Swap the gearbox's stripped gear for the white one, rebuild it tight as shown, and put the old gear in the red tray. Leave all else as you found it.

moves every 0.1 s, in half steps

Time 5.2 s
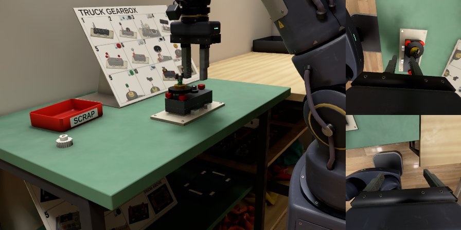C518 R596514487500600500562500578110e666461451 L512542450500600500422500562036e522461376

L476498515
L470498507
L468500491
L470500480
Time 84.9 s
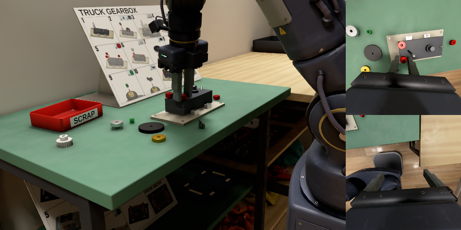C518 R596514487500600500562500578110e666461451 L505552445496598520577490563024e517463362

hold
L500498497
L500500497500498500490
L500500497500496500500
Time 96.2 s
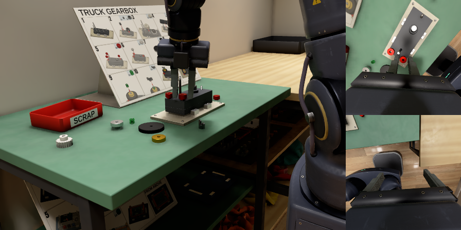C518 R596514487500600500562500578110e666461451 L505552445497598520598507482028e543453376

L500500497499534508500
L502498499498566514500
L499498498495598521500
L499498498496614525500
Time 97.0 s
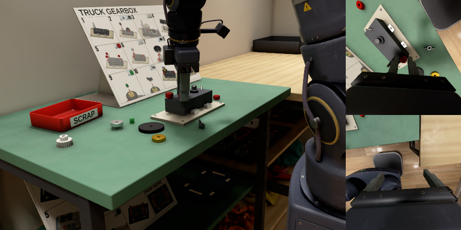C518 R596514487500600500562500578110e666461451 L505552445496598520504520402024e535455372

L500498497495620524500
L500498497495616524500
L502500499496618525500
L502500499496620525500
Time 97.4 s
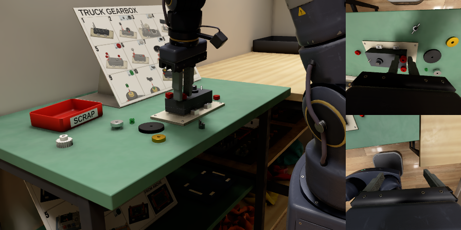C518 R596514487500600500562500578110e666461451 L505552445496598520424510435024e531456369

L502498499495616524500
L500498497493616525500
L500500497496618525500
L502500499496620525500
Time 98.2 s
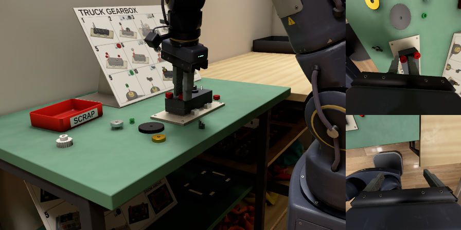C518 R596514487500600500562500578110e666461451 L504552445496598520450481584024e523459365

L504498499496618525500
L502498499496620525500
L500498497495620524500
L499500498495618524500
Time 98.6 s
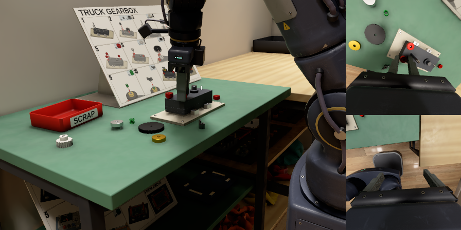C518 R596514487500600500562500578110e666461451 L505552445496598520534482592024e519461363

L500500500495610524500
L502500499498570514500
L503498498499526506500
hold
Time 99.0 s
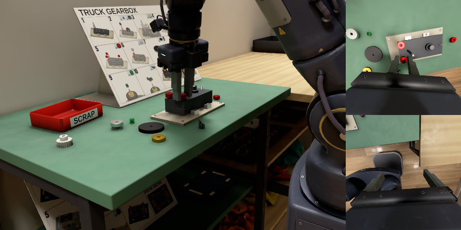C518 R596514487500600500562500578110e666461451 L505552445496598520578490561024e516463362

hold
L499498498502496499490
L499498498502490499500
L500498500502480496500
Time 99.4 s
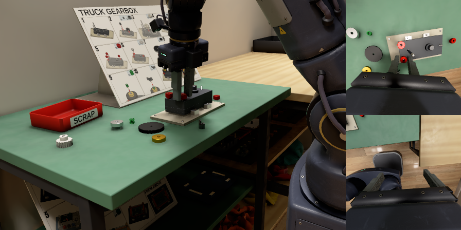C518 R596514487500600500562500578110e666461451 L505552445496598521576490564024e517463362

L502500499502466493500
L502500499502434486500
L502500499505402479500
L502500499507386475500
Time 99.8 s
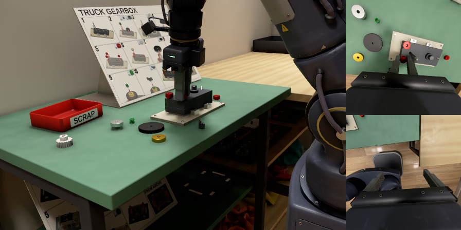C518 R596514487500600500562500578110e666461451 L505552445495598520539483591019e519461363

L502500499507382475492
L502500499505380474500
L502500499508384474500
L502500499509384476500
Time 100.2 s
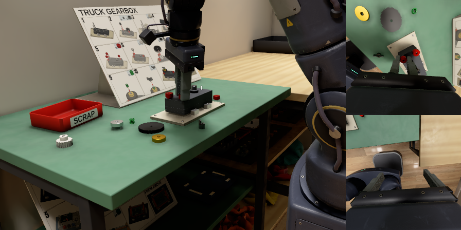C518 R596514487500600500562500578110e666461451 L505552445496598519453481586019e523459365

L502500499508382477500
L502500499505382476500
L502500499505382476504
L500500500505382476500
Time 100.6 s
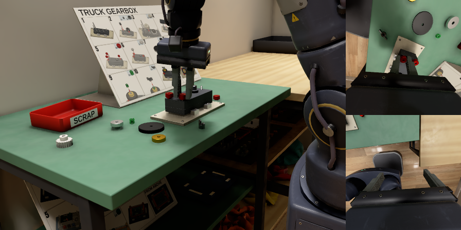C518 R596514487500600500562500578110e666461451 L505552445496598520402492520018e527458366

L500500500505380476500
L500500500507382475500
L500500500507382475500
L500500500507382475500
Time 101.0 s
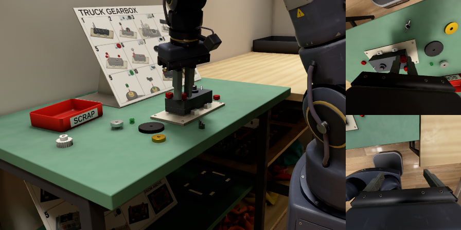C518 R596514487500600500562500578110e666461451 L505552445495598520422509439018e531456369

L500500500505380474500
L500500500508380474500
L500500500508384474500
L500500500507384475500
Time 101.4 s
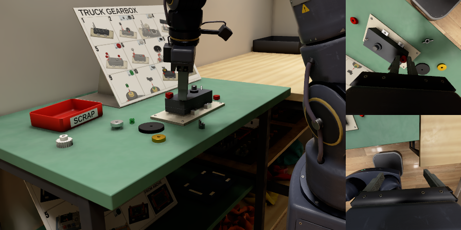C518 R596514487500600500562500578110e666461451 L505551445496598520499520402019e534455371

L500500500507382475500
L500500500508382477500
L500502500508382477500
L499502498506382478500e532494519
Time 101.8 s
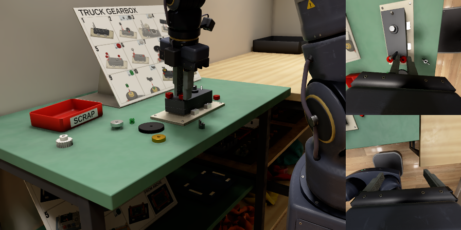C518 R596514486500600500562500578110e666461451 L505551445497598520576516437019e539454374

L500502497506390478500
L500502497502430486500
L500502497501472494500
hold
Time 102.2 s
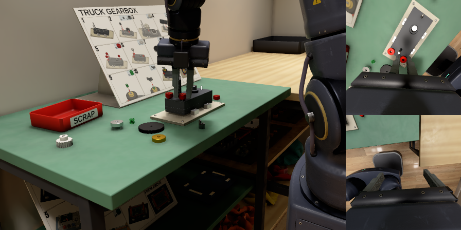C518 R596514487500600500562500578110e666461451 L505551445497598520599507485018e543453376

hold
L502500499500504503510
L500500497500510503506
L500500497499520506500
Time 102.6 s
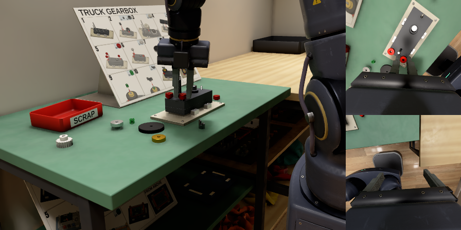C518 R596514487500600500562500578110e666461451 L505551445497598520598507482018e543453376

L500500497499534508500
L500500497498568517500
L500500500497600522500
L500498500495614524500
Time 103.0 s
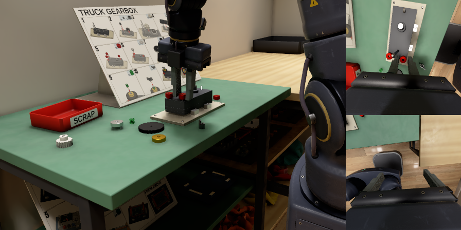C518 R596514487500600500562500578110e666461451 L505552445496598520578516440024e540454374

L500498497495616524500
L500498497495620524500
L504500499495620524500
L502498499496616525500
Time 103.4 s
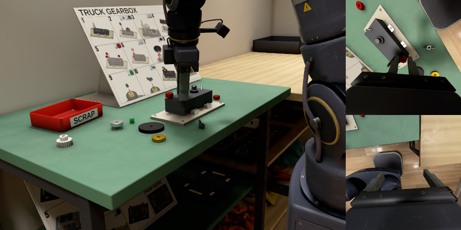C518 R596514487500600500562500578110e666461451 L505552445496598520503520402024e535455371

L500498497496618525500
L500498497495616524500
L500500500493618525500
L502500499495616524500
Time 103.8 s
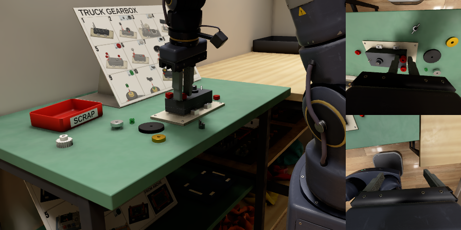C518 R596514487500600500562500578110e666461451 L505552445496598520425510435024e531456369

L502500499495618524500
L500498497496618525500
L502498499496618525500
L502500499495618526500
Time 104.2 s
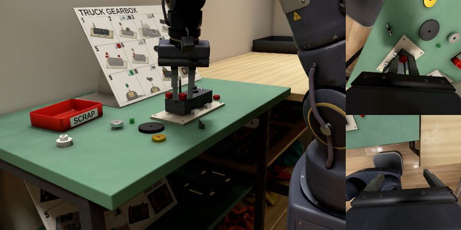C518 R596514487500600500562500578110e666461451 L505552445496598521401493515024e527457366

L500500497493618525500
L500500497495618524500
L500498500495618524500
L502498499496620525500
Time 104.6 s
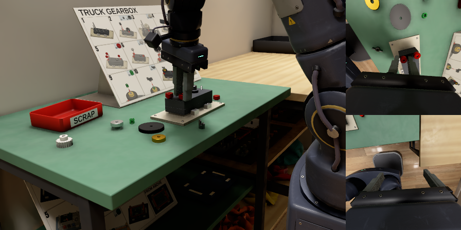C518 R596514487500600500562500578110e666461451 L505552445496598520451481585024e523459365

L502498499496616525500
L500500497496618525500
L502500499495616524500
L500498497495616524500
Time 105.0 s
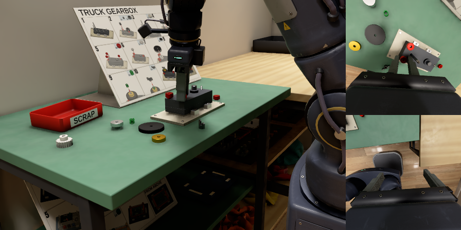C518 R596514487500600500562500578110e666461451 L505552445496598520535482592024e519461363

L500498500495610524500
L502498499496570515500
L502500499499524506500
hold
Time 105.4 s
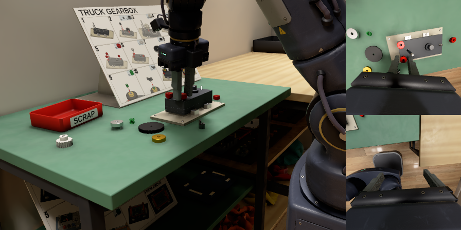C518 R596514487500600500562500578110e666461451 L505552445496598520578491562024e517463362

hold
L500498497502496499490
L500498497500492497500
L500498497500482497500
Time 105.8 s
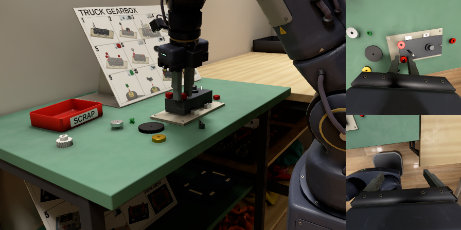C518 R596514487500600500562500578110e666461451 L505552445496598521576489564019e517463362

L499498498501466494500
L502498499504432485500
L502498499506400478493
L502500499507384475500
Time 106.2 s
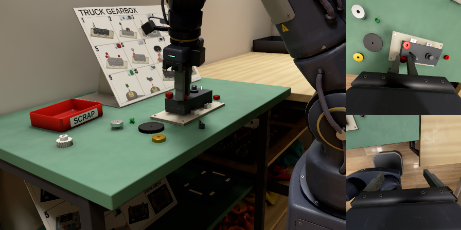C518 R596514487500600500562500578110e666461451 L505552445495598520539483591019e519461363

L502500499507380475500
L502500499507382475500
L502500499508380474500
L502500499508380474500
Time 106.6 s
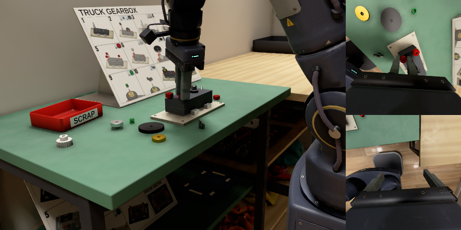C518 R596514487500600500562500578110e666461451 L505551445496598519453481586019e523459365

L502500499508380477500
L502500499505380476504
L502500499507382475500
L500500500507382475500
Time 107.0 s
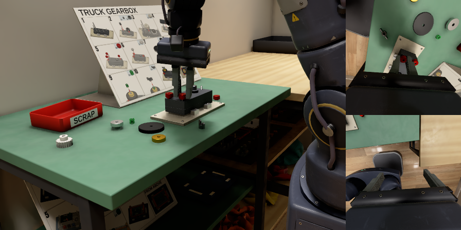C518 R596514487500600500562500578110e666461451 L505551445496598520402493517018e527457366

L502502499505382476500
L502500499505380476500
L500500500507382475500
L500500500507380472500
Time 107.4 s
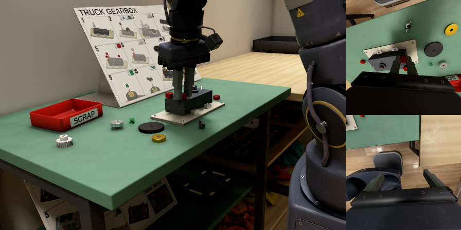C518 R596514487500600500562500578110e666461451 L505551445495598520424509436018e531456368

L500500500507382472500
L500500500505382474500
L500500500507382475500
L500500500508382477500
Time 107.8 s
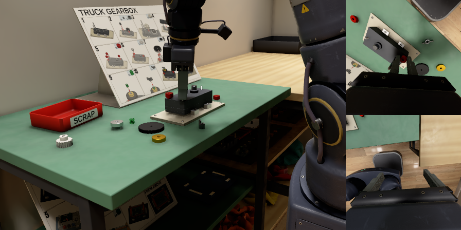C518 R596514487500600500562500578110e666461451 L505551445496598519502519402019e535455371

L500500500508382477500
L500498500501382477500
L500498500492382479504
L499496498480384483500e532504563
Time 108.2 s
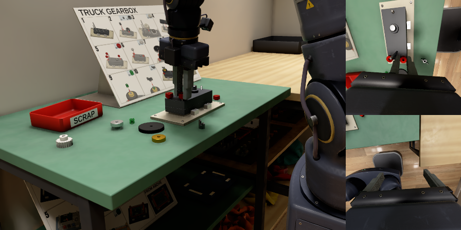C518 R596514487500600500562500578110e666461451 L505551445497599515578511438018e539454376

L500494497472390486500
L502496499478430491500
hold
hold
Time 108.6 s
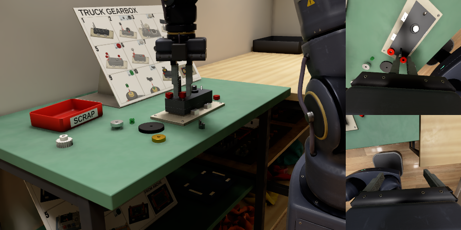C518 R596514487500600500562500578110e666461451 L505551445500600500599500485018e543456387

hold
hold
L500498497
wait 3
L502488499
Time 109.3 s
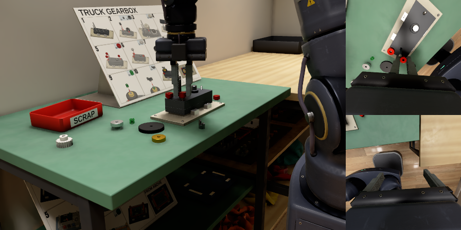C518 R596514487500600500562500578110e666461451 L505551445500600500599500484018e543456387

L501478494
L500476483
L497484465
L496504441
